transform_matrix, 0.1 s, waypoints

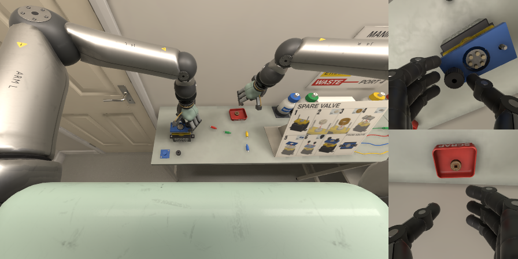R 597 -276 169, 36 -3 -93, -9 99 -6, 35, tips 0 -27 145, 23 25 146, 0 26 147, -23 25 146. L 463 29 139, 0 0 -100, 57 82 0, 35, tips 0 27 145, 23 -24 146, 0 -25 147, -23 -25 146. Base. Head 0 60. Camera 122 -2 680, 50 0 -87, 0 -100 0
right matrix: -0.929 -0.091 0.359 0.597 -0.107 0.994 -0.027 -0.276 -0.355 -0.063 -0.933 0.169; gripper: 0.035; thumb: 0.000 -0.027 0.145; index: 0.023 0.025 0.146; middle: 0.000 0.026 0.147; ring: -0.023 0.025 0.146
left matrix: -0.822 0.569 -0.004 0.463 0.569 0.822 0.005 0.029 0.006 0.002 -1.000 0.139; gripper: 0.035; thumb: 0.000 0.027 0.145; index: 0.023 -0.024 0.146; middle: 0.000 -0.025 0.147; ring: -0.023 -0.025 0.146
base: 0.000 0.000 0.000
head: 0.000 1.049

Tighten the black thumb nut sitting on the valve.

right matrix: -0.929 -0.091 0.360 0.597 -0.108 0.994 -0.028 -0.276 -0.355 -0.065 -0.933 0.168
left matrix: -0.962 -0.272 -0.008 0.463 -0.272 0.962 0.003 0.029 0.007 0.005 -1.000 0.139; index: 0.023 -0.025 0.146; middle: 0.000 -0.026 0.147
base: 0.000 0.001 0.000
head: -0.002 1.046
